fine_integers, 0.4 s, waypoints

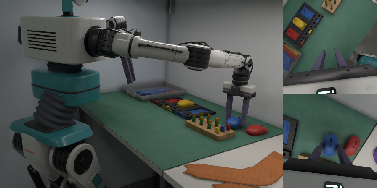R 452 -609 29, 0 0 -100, -20 -98 0, 57. L 286 -164 177, 8 -25 -97, -94 -34 1, 39. Base. Camera -759 -920 474, 80 53 -27, 56 -83 2
45185,-60853,2931,31254,-3105,73,5680,28587,-16370,17662,24274,-17077,3173,3923,0,0,0

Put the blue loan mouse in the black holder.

46540,-57880,6286,31227,-3111,-8,5306,28601,-16374,17667,24272,-17077,3181,3923,-19,3,-2
